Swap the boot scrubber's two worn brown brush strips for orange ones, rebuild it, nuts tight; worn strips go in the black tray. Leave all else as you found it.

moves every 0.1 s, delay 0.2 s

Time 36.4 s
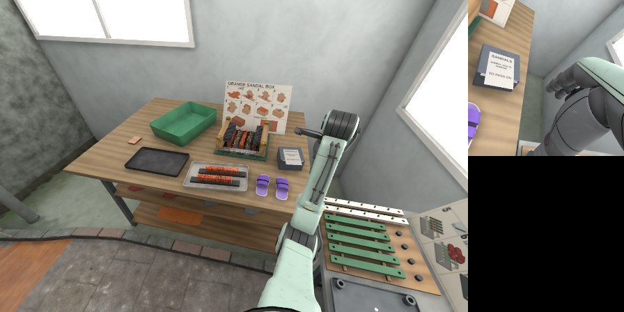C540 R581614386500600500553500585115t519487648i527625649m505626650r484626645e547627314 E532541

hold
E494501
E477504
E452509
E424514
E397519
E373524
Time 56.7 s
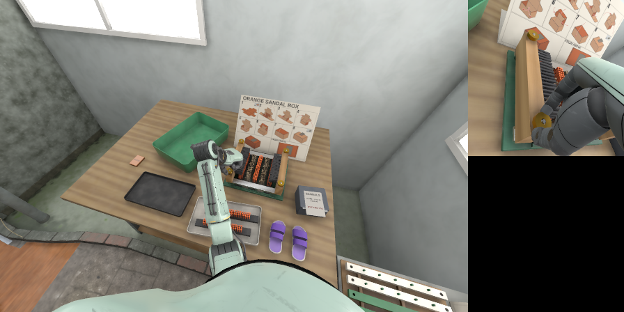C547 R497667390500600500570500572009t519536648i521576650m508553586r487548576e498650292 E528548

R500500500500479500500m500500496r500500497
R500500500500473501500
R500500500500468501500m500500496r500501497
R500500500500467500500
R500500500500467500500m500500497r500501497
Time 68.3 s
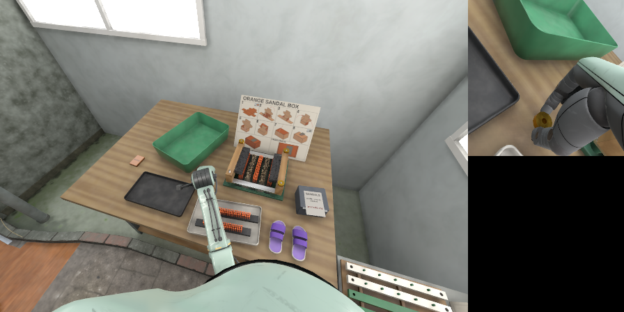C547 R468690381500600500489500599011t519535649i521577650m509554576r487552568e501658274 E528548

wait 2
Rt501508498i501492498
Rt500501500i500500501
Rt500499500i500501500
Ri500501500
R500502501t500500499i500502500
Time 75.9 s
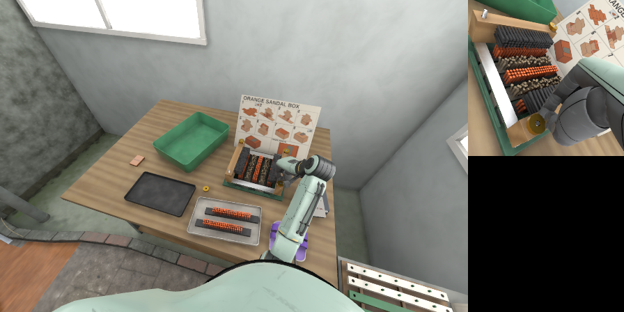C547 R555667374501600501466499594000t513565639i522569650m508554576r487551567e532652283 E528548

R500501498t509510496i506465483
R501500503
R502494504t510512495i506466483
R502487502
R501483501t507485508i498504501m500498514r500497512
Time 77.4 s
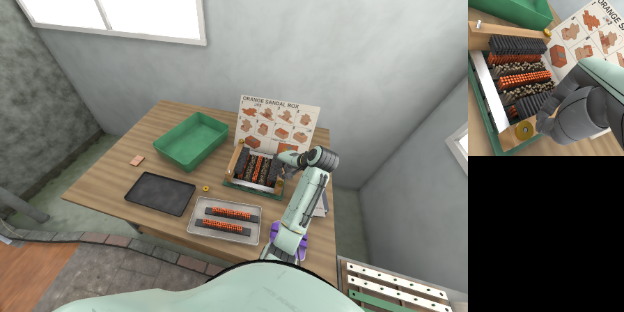C547 R556660377500600500466500594000t519550648i523563650m508552584r487548575e534649289 E528548

R499499498500526500500t500479501i497521501m500500507r500500506
R499499497500532500500t500483500m500499504
R499500497500534499500m500500502r500500503
R499500497500534499500
R499500497500534500500
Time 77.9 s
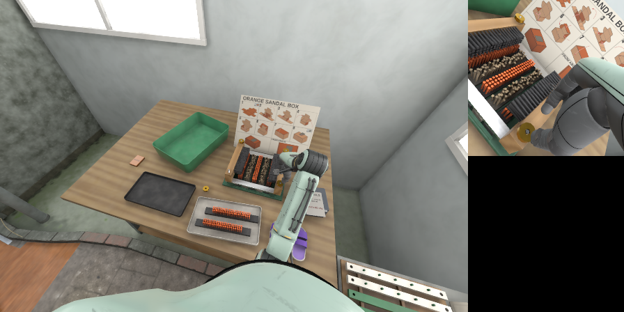C547 R555659376500600500510500599021t519528648i520584651m508552589r487548579e526654283 E528548

R499500498500535500500t500500501
R499500498500535499500
R498500497500534499500
R498500497499533499500t500501500
R499500498499531500500
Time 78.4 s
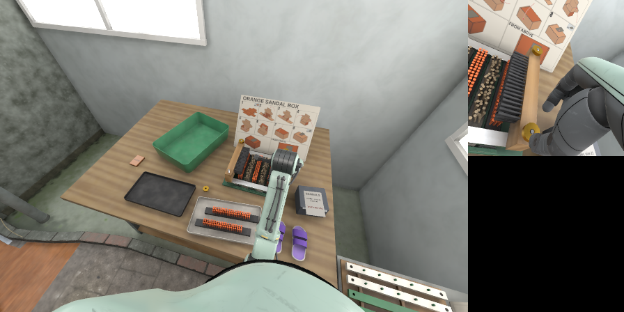C547 R555659375500600500565500576023t519526649i520586650m508552589r487548580e520655283 E528548

R499501499499523500500
R500501499499515499500
hold
hold
R499506499500500501500
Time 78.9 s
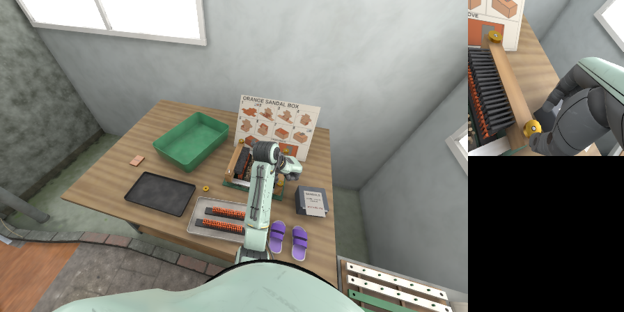C547 R555660374500600500594499535022t519527649i520586650m508552589r487548580e516652289 E528548

R499511499
R499512499
R499512500
R499511500
R499510499
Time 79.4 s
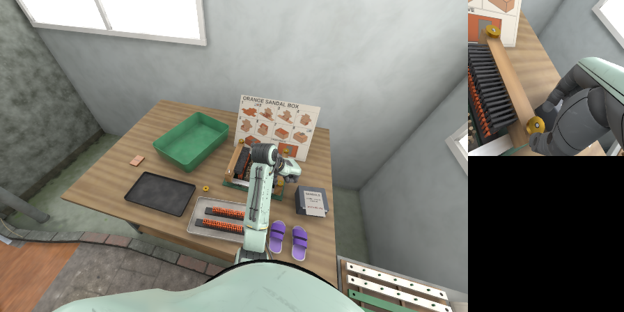C547 R554664373500600500594500535022t519527649i520586650m508552589r487548580e516653287 E528548

R499506499
hold
hold
Rt500502500i500497500
Rt500505500i500494500
R500500500t500505500
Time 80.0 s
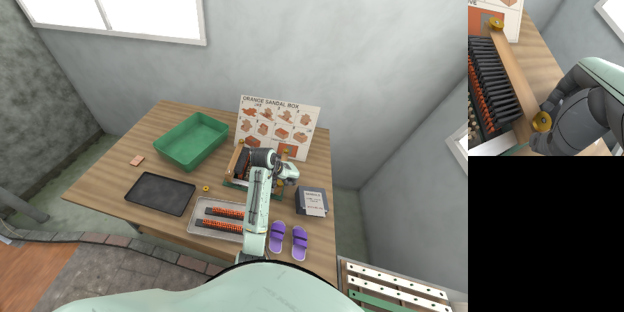C547 R554667373500600500594500535022t519527649i520586650m508552589r487548580e516654285 E528548

Rt500505500i500494500
Rt500505500i501494500
Rt500504500i501494500
Rt500501500i500499500
R500501500t501514496i502484495m500500499r500500498
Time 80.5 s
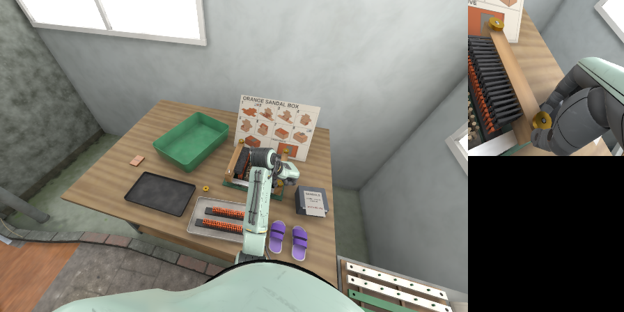C547 R554667373500600500594500535012t520534649i521578651m508552589r487548580e516654285 E528548

Rt503529490i505469488m500500496r500500496
Rt504540483i508459480
R500500500500499500500m500500496r500500496
R500500500500494500500t504539483i508459480m500500496r500500497
R500500501500488500500m500500496r500500497
R500500501500483500500m500500496r500501497
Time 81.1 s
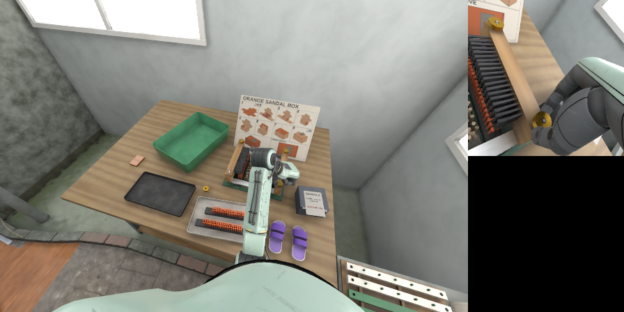C547 R554668373500600500593500536009t520536648i521576650m508552585r487548575e516654284 E528548

R499500502500477501500
R499500503500471501500m500500496r500501497
R498500504501467501500
R496500505501465501500t498538483i508458480m500500497r500501497
R493499507501464502500t505537484i508458480m500501498
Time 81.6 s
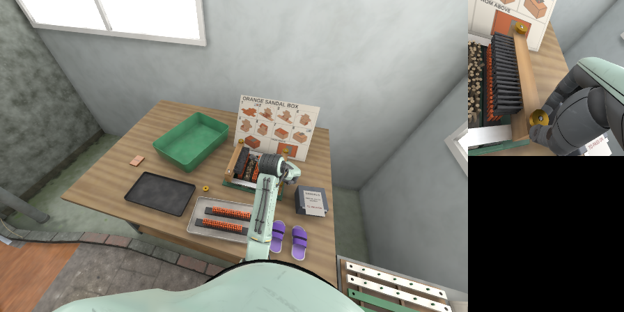C547 R555668372501600499576500565009t525537648i520577650m508552580r487549571e517656280 E528548

R489499506501464502500t510526488r500501498
R488497504501465502500t508517492m500502499r500502499
R488497503501465502500t509518492i507468483m500501499
R489498504501464502500t509519491i507467482
R492499502500465501500t509520491
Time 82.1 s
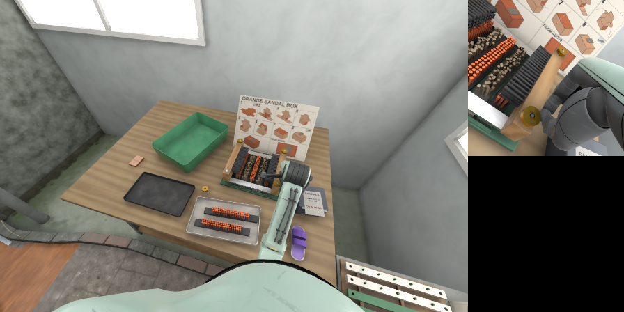C547 R556668373501600499517501599000t514557641i522564648m508554576r487551568e523656278 E528548

R494500498500478502500t505486507i499506501m499498514r500496512
R495500495500492502500t505489507
R496499495t505491506i499505501
Rt505495504i500503501
R497502498t506498501i501497499
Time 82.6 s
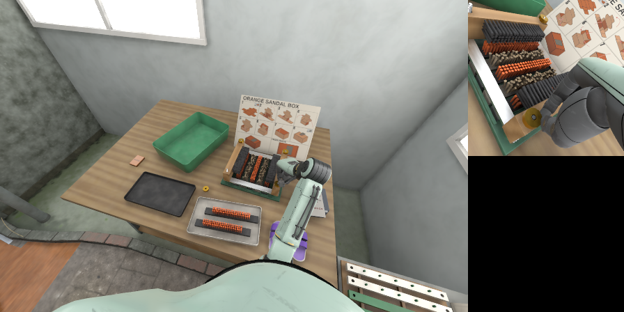C547 R554667374500600501478499598000t515555644i522569649m508552586r487548576e529654281 E528548

R500500500500500500500t507513495i503481493m500500497r500501498
Rt509527487i506468485m500500496r500500496
R498500499t509532483i507464482
Rt507525486i506469483m500500496r500500496
Ri507468483m500500496r500500497
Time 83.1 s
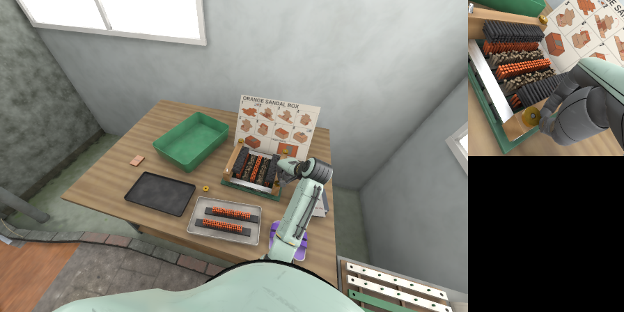C547 R555667374500600501478499598000t516561643i522566648m508552587r487548577e529654281 E528548

Rr500500497
R497498498t508518490i505472486m500500496r500501497
R497491498t505486506i499507503m500499506r500500506
R497485498t505485505i500506502m500499506
R498483498t505489503i500503501m500499504r500500505
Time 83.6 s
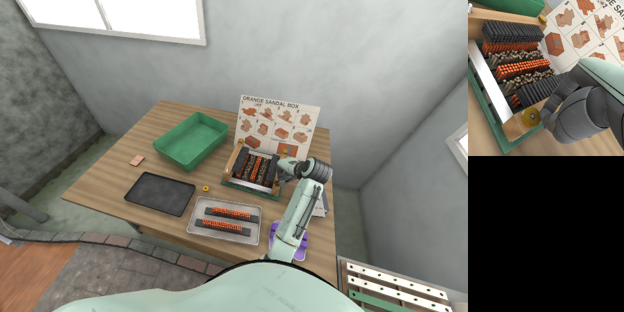C547 R555666374500600501478499598000t513561642i522567649m508553583r487549572e530653282 E528548

R500487500t503493502i501500501m500501502r500500502
R501493500t501498501i501497501r500500501
Rt500498502i500496501
R500500500t500500501i500493500m500500501
Rt501502500i500494499
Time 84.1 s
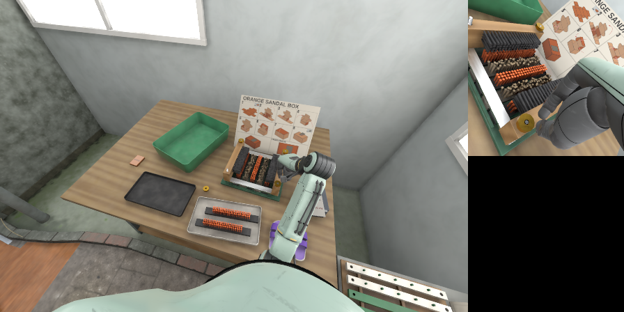C547 R555660374500600501478499597000t518547647i523570651m508553589r487548579e531652284 E528548

Rt501503500
Rt501506498i501490497m500500499
R500500500500506500500t501502499i500494498
R499499500500515500500t501491500i499508501
R498499499500525500500t501482500i498519501m500500501
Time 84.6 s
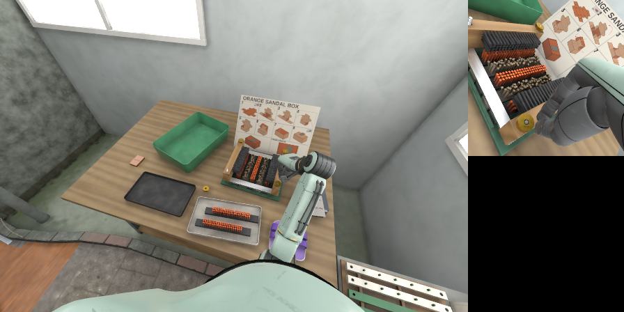C547 R555660374500600501478499597000t519548648i523563651m508553590r487548580e531652284 E528548

R498499499500533500500t500482500i497524501m500500501
R498500499500536500500i498519499
R498500499499537499500t500494500i499509499
R499500499499538499500i499503499
R499499500500538499500
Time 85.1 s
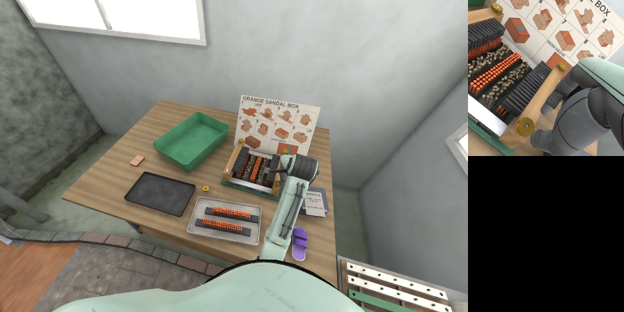C547 R554660373499600501527500596019t519529648i520582651m508553590r487548580e524655280 E528548

R498500500500537500500
R498500500499536500500
R499500499499531499500
R499500500499522499500
R499501500499512500500
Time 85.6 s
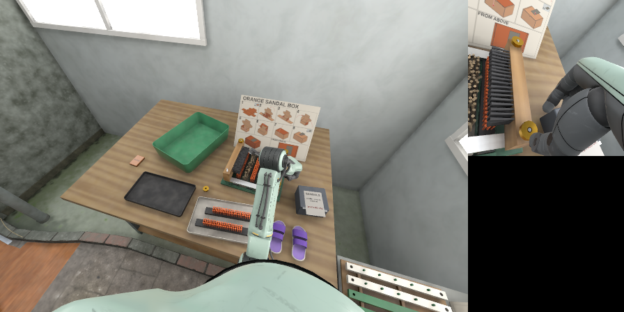C547 R553660373499600500587500550023t519527648i520585650m508553590r487548580e517653287 E528548

R500500500
R501499500500501500500
hold
R500501500
R499504500
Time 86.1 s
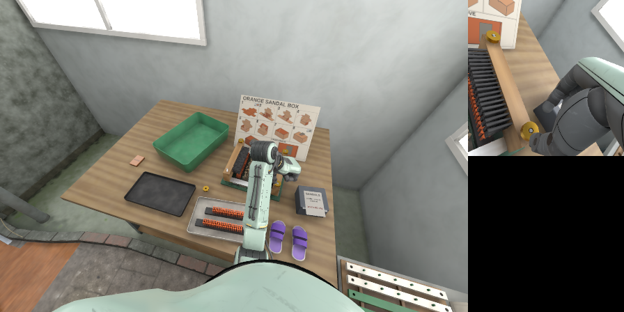C547 R553660373500600500594500535023t519527648i520585650m508553590r487548580e516652289 E528548

R497509499
R497512499
R497512500
R496511500
R497511500
